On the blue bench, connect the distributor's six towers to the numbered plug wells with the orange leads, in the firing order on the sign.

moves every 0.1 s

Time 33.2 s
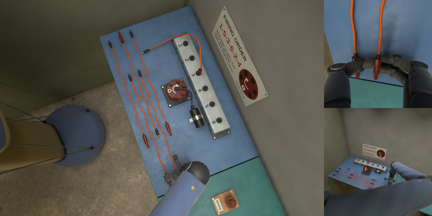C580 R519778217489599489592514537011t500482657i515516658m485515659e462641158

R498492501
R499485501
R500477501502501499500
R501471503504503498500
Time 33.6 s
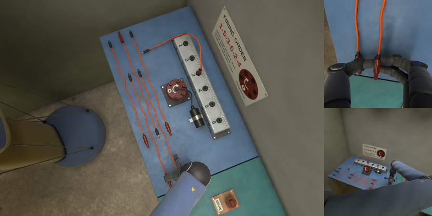C580 R519773217490599490592513536010t500482658i515515658m485515659e461639156

R502467504508507497500
R502466504512509496500
R503467505514510495500e477488468
R504468507515510495500
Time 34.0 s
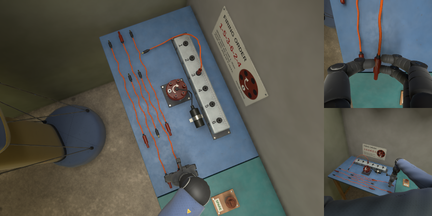C580 R520759219496600506597502526010t500482658i515515659m485515659e452634143

R505468510515510495500
R506469510515510494500
R507470512515510494500
R507472513515510495500
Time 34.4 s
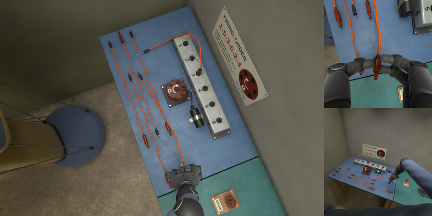C580 R524746224507596527599490510010t500482658i515515659m485515659e441631131

R509473515515509495500
R510476517515509495500
R512480520515510494500
R513484522515510494500
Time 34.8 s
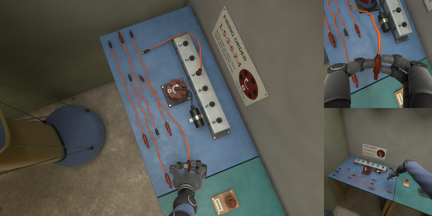C580 R529736232519587545598482492010t500482658i515515659m485515659e434630124

R514488524515510494500
R515493526515510494500
R516498526516510494500
R516501526515510494500t500518489i500483491
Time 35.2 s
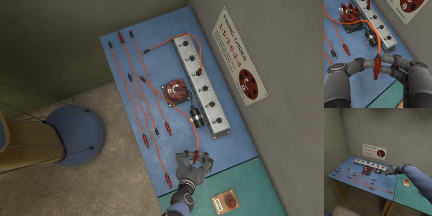C580 R537733243534574559594478473010t500482658i515515659m485515659e432631123

R515502526515510494500
R515503527515510494500e508511508
R515504526515511494500e511513511
R516503526515511494500e514514514
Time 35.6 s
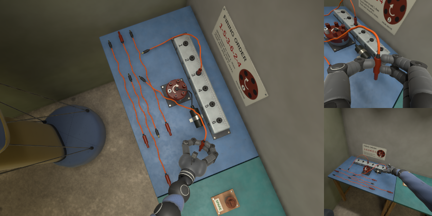C580 R545734255548557566587479455010t500482658i515515659m485514659e436636126

R516505526515510494500e515521517
R518505525515511494500e516523519
R518507524515511494500
R519506524514510493500
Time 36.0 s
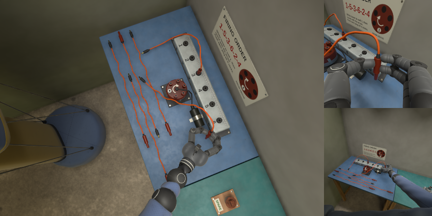C580 R554736266562538568577484438010t500482658i515515659m485514659e443644134

R520507524514511493500
R520508523515511494500
R520510522515511494500
R520512520514511494500
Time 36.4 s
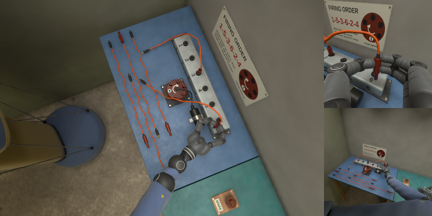C580 R564739275575518564566493425010t500482658i515515659m485514659e449659146

R518514518511508495500e514536537
R515515515507505497500
R511512511503503498500
R507509507501502499500
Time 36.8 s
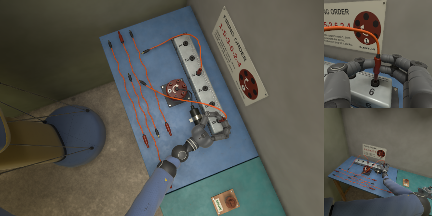C580 R572745281580508559560499420010t500482658i515515659m485514659e454671158

R503503504
hold
hold
R498499500
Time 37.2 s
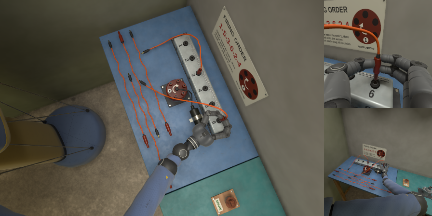C580 R573746282581507559559499419010t500482658i515515659m485514659e454672160

hold
hold
hold
R496502500501500496500
R494505499502500493500
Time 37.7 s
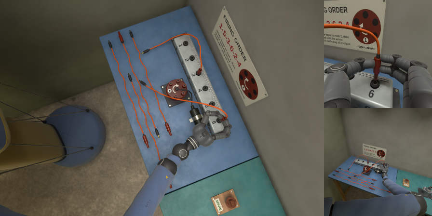C580 R573747282581505559559498419010t500482658i515515659m485514659e454674161

R495506499
R498504500
R500503502i500483489
R502504503
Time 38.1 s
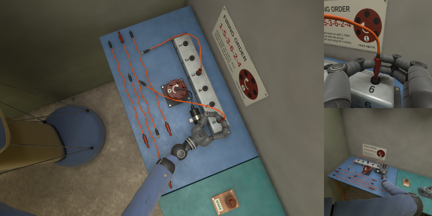C580 R572750282581502559559497419010t500482658i515515659m485514659e454678163

R501504502
R498504501
hold
R499499500
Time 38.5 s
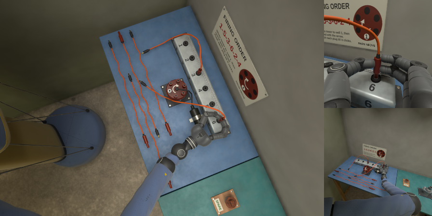C580 R573752282581502559559497419010t500482658i515515659m485514659e454679165

hold
hold
R498503500
R498508500e502507509
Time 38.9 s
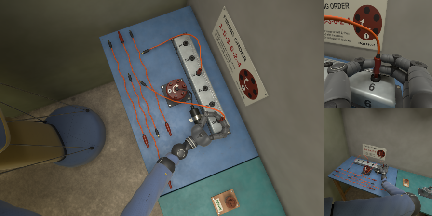C580 R573753282581501559559497419010t500482658i515515659m485514659e454680165

R498511500
R498512501
R498513500
R497516500t500519488i500485492
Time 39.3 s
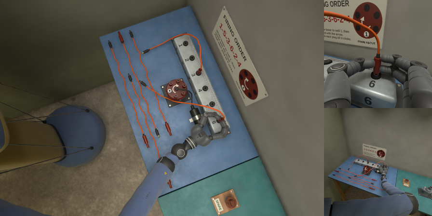C580 R572756282581501559559497419010t500482658i515515659m485514659e454682167

R497516500
R498508500
R498503500
R498499500
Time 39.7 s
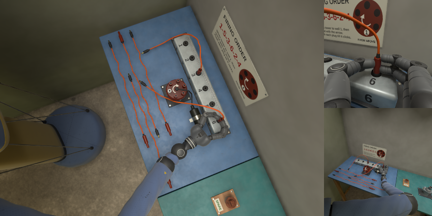C580 R573757283581502559559497419010t500482658i515515659m485514659e454683168

R498498499
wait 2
R498498500t500510494i500492496m500491496
Rt500500499i500499500m500499500
Rt500498500i500501500m500501500
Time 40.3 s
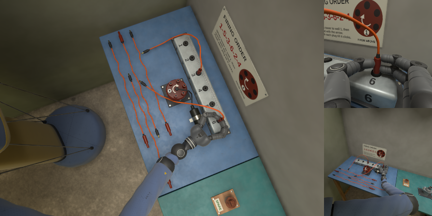C580 R572757282581502559559497419012t500480658i515515659m485515660e453682167

Rt500497500i500503500m500503500
Rt500497500i500504500m500504500
Rt500494501i500508500m500508500
Rt500495500
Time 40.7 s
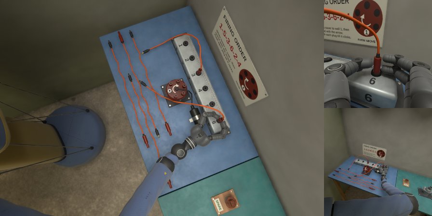C580 R572757282581502559559497419023t500475658i515521659m485521660e453682167

Rt500497500m500505500
Ri500502501
hold
R496497498
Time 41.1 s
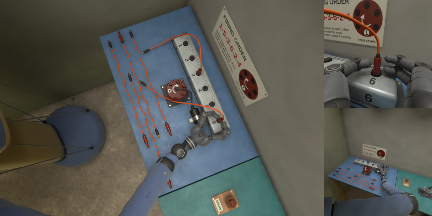C580 R572757282581502559559497419028t500474658i515525660m485524660e453682167

R492495495
R486492492e498494491
R482488489e496492486
R479482486500500499500e494488481
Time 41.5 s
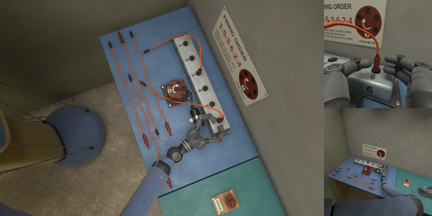C580 R566753278581502558558497419028t500474658i515525660m485524660e452679161

R476476484500499498500e492484477
R478475485498496494500e492486479
R482480488496493489500e494493487
R486483492496491485500e496499494
